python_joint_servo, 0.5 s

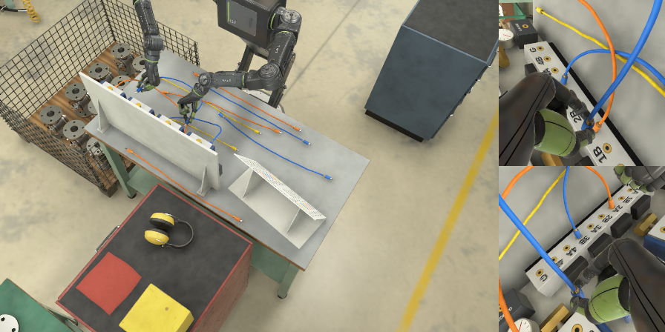R joints 112 41 -121 100 72 -47 -37, 590 -221 1012, 61 -49 -62, 15 84 -52, 3, tips 12 33 125, 16 57 126, 7 45 63, -10 43 56, -22 42 51. L joints 91 19 -111 94 46 -48 -4, 568 12 920, 65 33 -68, -14 94 32, 2, tips 15 -34 124, 20 -58 126, 7 -45 63, -10 -43 56, -22 -42 51. Torso joints 444. Base. Camera 1391 815 2550, -42 -23 -88, -54 84 3
right.servo_j([1.946, 0.724, -2.108, 1.740, 1.264, -0.829, -0.651])
right.gripper.move(0.003)
right.move_thumb(0.012, 0.033, 0.125)
right.move_index(0.016, 0.057, 0.126)
right.move_middle(0.007, 0.045, 0.063)
right.move_ring(-0.010, 0.043, 0.056)
right.move_little(-0.022, 0.042, 0.051)
left.servo_j([1.591, 0.329, -1.937, 1.649, 0.796, -0.834, -0.062])
left.gripper.move(0.002)
left.move_thumb(0.015, -0.034, 0.124)
left.move_index(0.020, -0.058, 0.126)
left.move_middle(0.007, -0.045, 0.063)
left.move_ring(-0.010, -0.043, 0.056)
left.move_little(-0.022, -0.042, 0.051)
torso.move(0.444)
base.move(0.000, 0.000, 0.000)

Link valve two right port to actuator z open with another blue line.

right.servo_j([1.957, 0.747, -2.040, 1.537, 1.639, -0.890, -1.260])
right.gripper.move(0.000)
right.move_thumb(0.014, 0.044, 0.121)
right.move_index(0.018, 0.045, 0.122)
right.move_little(-0.021, 0.041, 0.052)
left.servo_j([1.541, 0.133, -1.969, 1.244, 1.144, -0.591, -0.526])
left.gripper.move(0.000)
left.move_thumb(0.019, -0.054, 0.117)
left.move_index(0.020, -0.037, 0.118)
left.move_little(-0.021, -0.042, 0.051)
